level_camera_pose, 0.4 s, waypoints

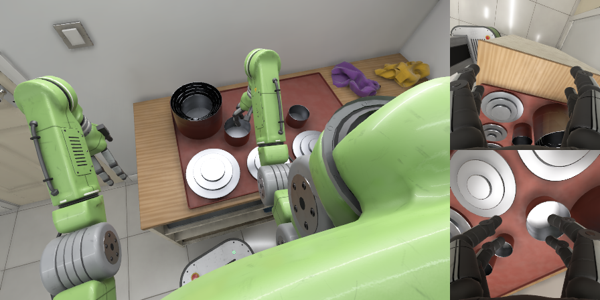R 96 619 467, -1 100 1, -93 -1 36, 66, tips 18 -41 147, 18 41 147, -18 41 147, -18 -41 147. L -346 559 290, 0 100 0, -50 0 87, 126, tips 18 74 147, 18 -74 147, -18 -74 147, -18 74 147. Base. Head -30 60. Camera 778, 0 87 50, 100 0 0
R524655367499600501407499536066t500500500i500500500m500500500r500500500 L414640322500600500450500587126t500500500i500500500m500500500r500500500 B500500500 E500500

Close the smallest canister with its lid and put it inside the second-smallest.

R540662348500600500407500536066
